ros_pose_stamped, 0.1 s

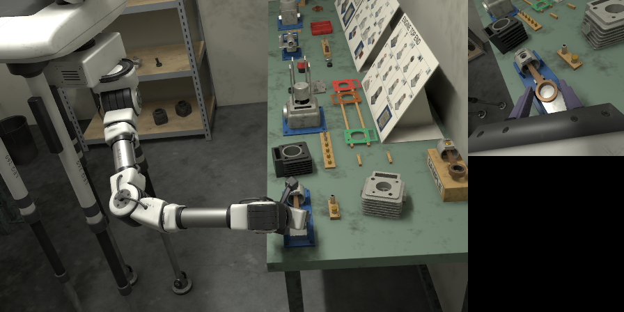R 783 -164 48, 14 75 -64, 98 -18 0, 51. Base. Camera 1020 -1065 912, -32 75 -57, 95 29 -15
pose: {position: {x: 0.7826, y: -0.1640, z: 0.0478}, orientation: {x: -0.697, y: -0.580, z: -0.324, w: 0.271}}
gripper: {position: 0.0513}
base: {forward: 0.0000, left: 0.0000, turn_left: 0.000}

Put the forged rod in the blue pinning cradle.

pose: {position: {x: 0.7826, y: -0.1641, z: 0.0488}, orientation: {x: -0.697, y: -0.579, z: -0.324, w: 0.272}}
gripper: {position: 0.0528}
base: {forward: 0.0001, left: -0.0001, turn_left: 0.000}
